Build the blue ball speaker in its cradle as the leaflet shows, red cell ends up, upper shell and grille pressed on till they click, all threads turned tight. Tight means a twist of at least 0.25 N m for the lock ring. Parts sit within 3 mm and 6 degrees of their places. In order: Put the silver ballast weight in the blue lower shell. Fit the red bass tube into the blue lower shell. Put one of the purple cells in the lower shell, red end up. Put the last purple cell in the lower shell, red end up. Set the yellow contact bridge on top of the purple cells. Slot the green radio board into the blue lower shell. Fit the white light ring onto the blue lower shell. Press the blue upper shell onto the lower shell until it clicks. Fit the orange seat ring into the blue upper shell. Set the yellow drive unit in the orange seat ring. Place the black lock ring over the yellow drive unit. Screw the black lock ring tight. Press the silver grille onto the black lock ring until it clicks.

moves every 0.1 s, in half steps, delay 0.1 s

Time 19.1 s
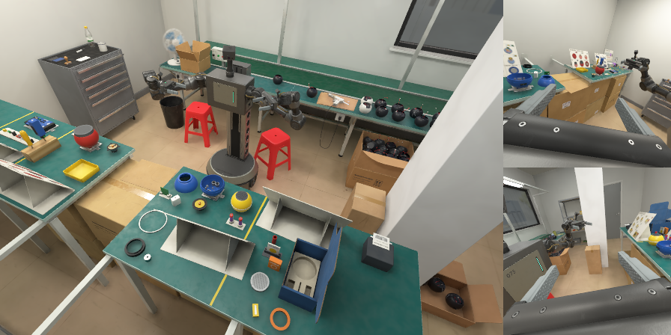C543 R389704660596508475475493403110e320745724 L517709629406507467467501594110e602762666

hold
R486496500502504501500
R462492499506510502500
R436486498509518504500
R418484496513526506500
R411482496514534507500e473448566
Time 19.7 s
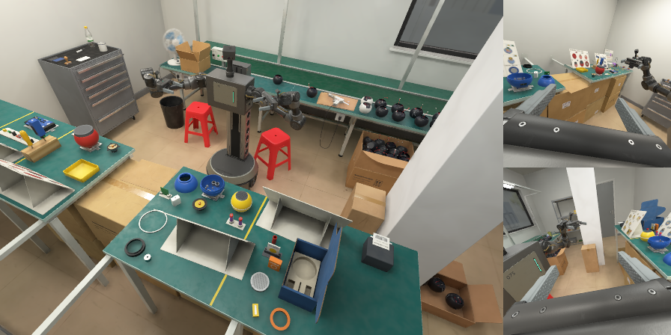C543 R378702659593512465465498406110e316739729 L517709629406507467467501594110e602762666

R412482494516536508500e475444563
R414484496517536507500e481444562
R415484494517534507500e487440556
R414484496517534507500e491432561
R415486498514530507500e496434553
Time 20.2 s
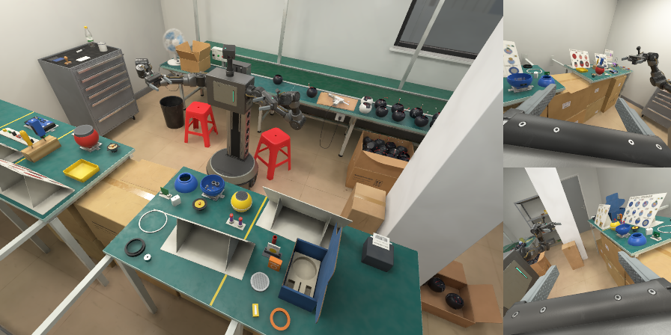C543 R357699658578524443440508421110e312725744 L517709629406507467467501594110e602762667

R427482497511524505500e501440539
R446488498507516504500e503458521
R469496499505510503500e502478511
Re501490506
R498500499
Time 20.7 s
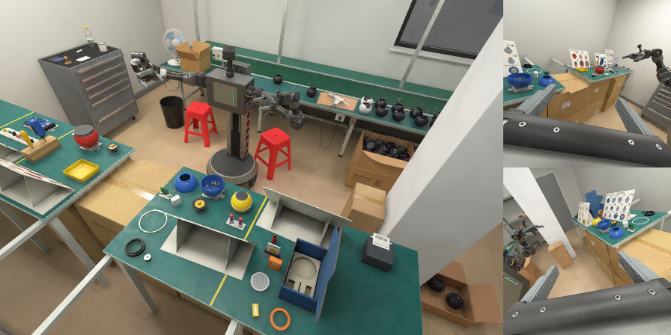C543 R345696658570530435430510429110e312716750 L517709629406507467467501594110e602762666

hold
hold
B500500501
B500500509
B500500524
B500500541
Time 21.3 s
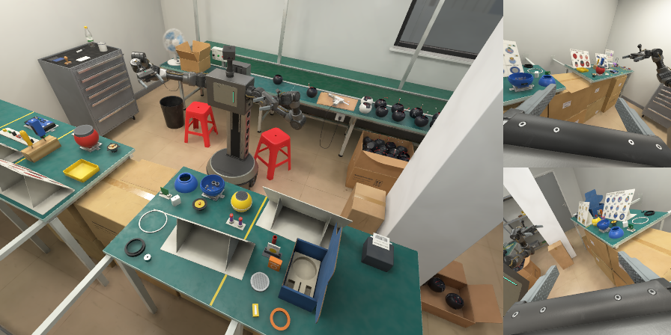C543 R348696654572530437432510428110e312716746 L520709630407507464464502593110e605762670

R505498496 L504500501 B500500555
B500500565
R504500498 L504500501 B500500571
B500500572
R500500500 B500500571
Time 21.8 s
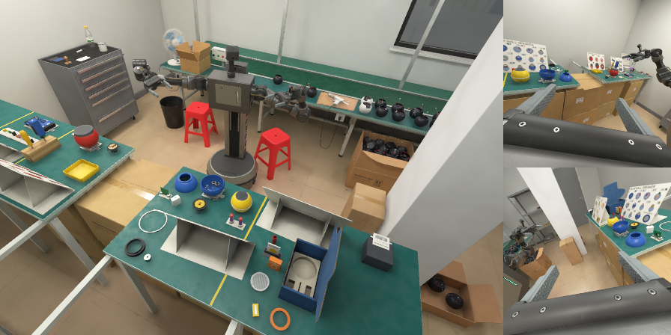C543 R375696628584530455451510414110e318716709 L548709645418507444444501583110e620762703

B500500564
B500500554
B500500542
R496500502 B500500527
L496500499
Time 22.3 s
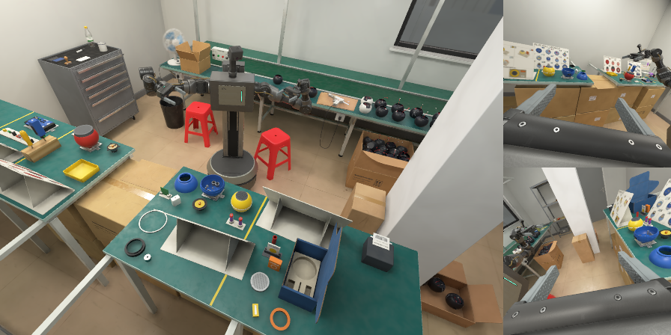C543 R400696612591530471467510406110e329716682 L566709661429507429429501571110e627762731

R493500503 B505500501
B512500499
L499500494 B520500500
B528500500
B536500500
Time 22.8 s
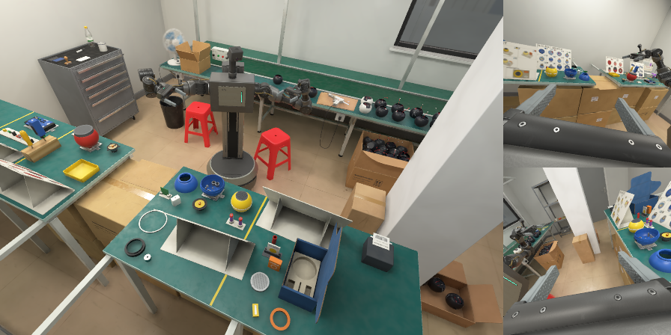C543 R399696605591530471467510406110e329716674 L566709653429507429429502571110e627762724

B543500500
L498500499 B549500500
B554500500
B560500500
B565500501
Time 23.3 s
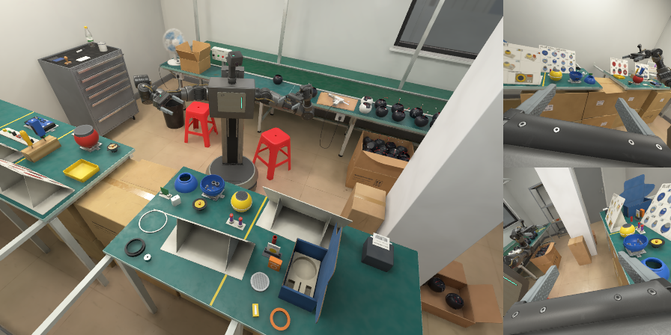C543 R400696579591530471467510406110e330716648 L566708627429507429429502571110e627762697

B569500501
B571500501
B573500500
B573500500
B574500501
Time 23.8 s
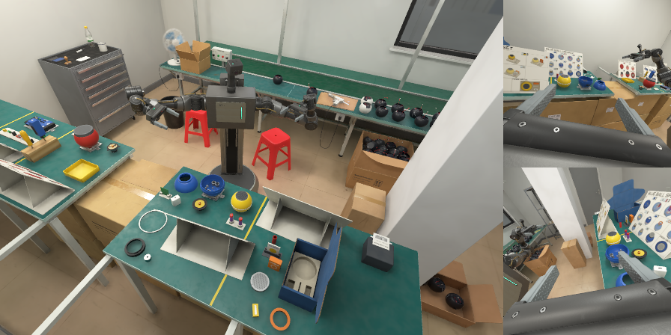C543 R401696537591530472467510406110e331716610 L567709586430507429429501571110e628762660

B573500501
B572500501
B568500500
B564500500
B560500500
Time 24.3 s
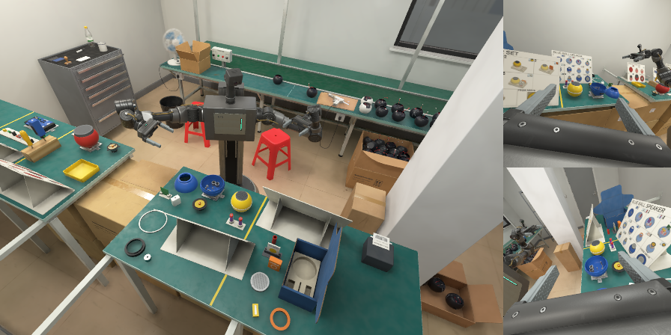C543 R402696504591530472468510406110e332716573 L568709553430507429429501571110e629762624

B555500501
B548500501
B542500500
B535500500
B527500500
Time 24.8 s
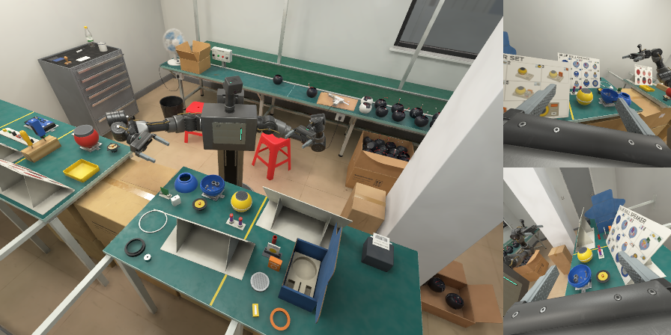C543 R402696479591530472468510406110e332716548 L569709528430507429429501570110e630762600

B520500500
B511500500
B504500503
B500500513
B499500530
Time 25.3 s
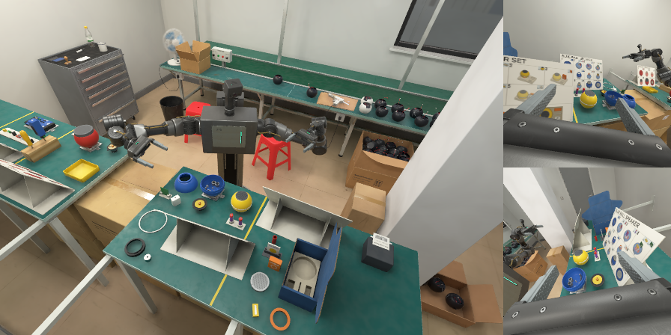C543 R404696473592530473469510405110e333716541 L570709524431507428428502570110e630762596

R506500499 B500500547
L506502499 B500500560
R507500497 B500500567
L502500504 B500500570
B500500566
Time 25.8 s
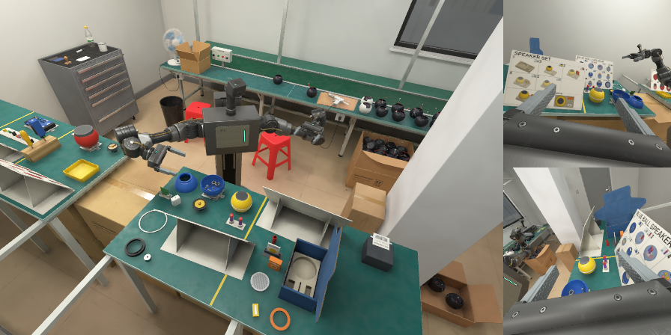C543 R437696461595530493490510401110e352716512 L588709547447507415415501553110e630762629

B500500558
B500500546
B500500529
R496500499 L497498498
R493500500 L495498497
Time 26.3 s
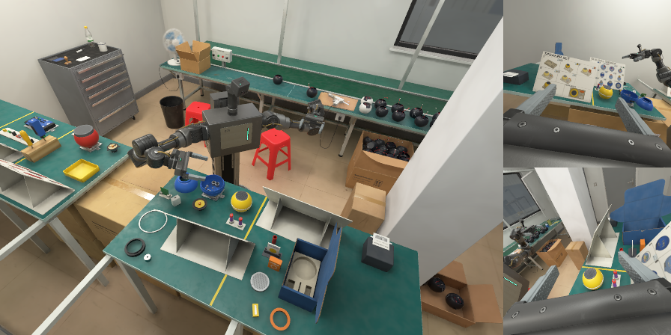C543 R459696458595530507504510401110e368716496 L596709564460507408408501540110e627762652

hold
hold
hold
hold
hold
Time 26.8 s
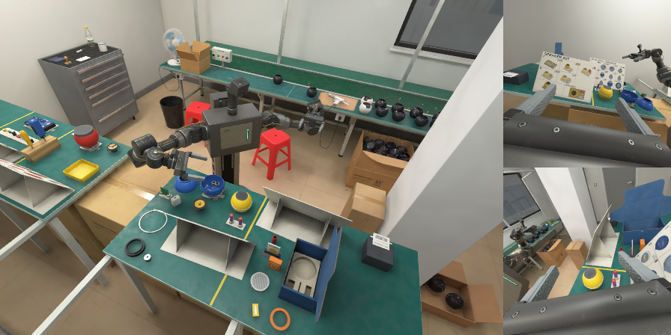C543 R458696458595530506504510401110e368716497 L596709563460507409408501540110e627762651

L500500500
hold
hold
R498502499
R481512492501504503500
R459524482499508504500e472502520
